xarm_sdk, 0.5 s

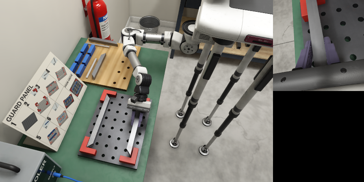R 410 524 84, -5 75 -66, 100 6 -1, 25. Base. Camera 280 952 999, 16 -55 -82, -96 -29 0
arm.set_servo_cartesian([409.6, 523.6, 84.3, -179.5, -48.5, 93.1])
arm.set_gripper_position(193)
base.move(0.0, 0.0, 0.0)

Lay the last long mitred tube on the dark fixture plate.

arm.set_servo_cartesian([410.7, 522.4, 79.6, -179.6, -48.6, 93.1])
arm.set_gripper_position(2)
base.move(-0.1, 0.1, 0.0)
